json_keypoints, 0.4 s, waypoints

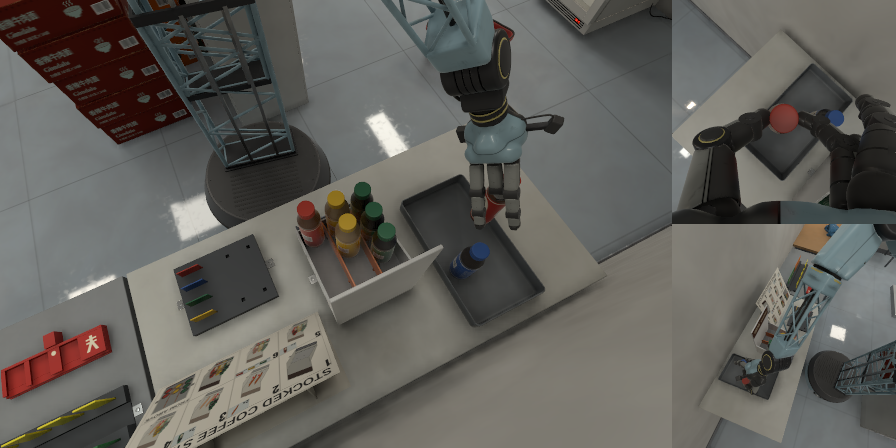R 653 583 273, 35 41 -84, 79 -62 3, 32, tips 0 -29 175, 30 100 173, 0 26 177, -30 108 170. Base. Camera 913 184 902, -38 5 -93, 24 97 -4
{"arm": {"points": [611.4, 534.0, 374.1, 633.1, 598.8, 272.2, 673.7, 567.1, 273.7], "thumb": [0.0, -29.0, 174.8], "index": [30.3, 100.1, 173.3], "middle": [0.0, 25.9, 177.0], "ring": [-30.3, 107.7, 170.1]}, "base": [0.0, 0.0, 0.000]}

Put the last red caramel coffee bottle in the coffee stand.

{"arm": {"points": [602.9, 510.3, 462.0, 639.4, 565.0, 360.0, 664.2, 537.8, 360.9], "thumb": [0.0, -9.1, 168.0], "index": [30.3, 94.8, 175.6], "middle": [0.0, -2.7, 165.5], "ring": [-30.3, 102.7, 173.2]}}
